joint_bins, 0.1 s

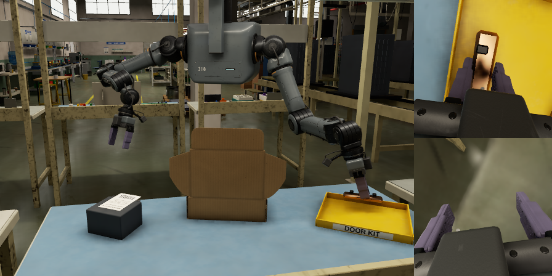R joints 24 67 -41 128 -84 -44 159, 376 -353 131, 32 -13 -94, -39 -92 0, 94. L joints 8 22 26 82 -3 -87 62, 445 625 60, 7 34 -94, 100 -6 5, 31. Torso joints 506. Base. Camera 1676 500 513, -92 -32 -23, -33 95 0

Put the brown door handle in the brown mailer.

128 128 128 128 128 128 128 255 128 123 127 137 125 122 124 70 128 128 128 128
